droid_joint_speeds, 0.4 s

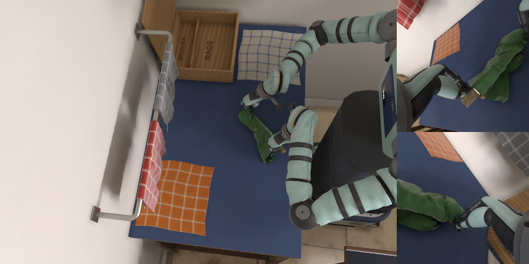R joints 47 33 -48 105 51 -94 81, 514 -83 45, 0 0 -100, 98 18 0, 0, tips 10 32 106, 18 39 104, 3 44 107. L joints 67 39 -66 122 102 -141 171, 405 82 102, -18 -10 -98, -85 -48 21, 0, tips 11 -36 104, 18 -39 104, 3 -41 105. Torso joints 236. Base. Camera 519 560 1364, 13 -37 -92, -99 -12 -9

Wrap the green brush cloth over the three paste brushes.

[0.00, 0.00, 0.00, 0.00, 0.00, 0.00, 0.00, 1.00, 0.000, 0.000, 0.000, 0.000, 0.000, 0.000, 0.000, 0.000, 0.000, 0.00, 0.00, 0.00, 0.00, 0.00, 0.00, 0.00, 1.00, 0.000, 0.001, 0.001, -0.001, -0.006, 0.002, 0.000, -0.003, -0.001, 0.000, 0.000, 0.000, 0.000]
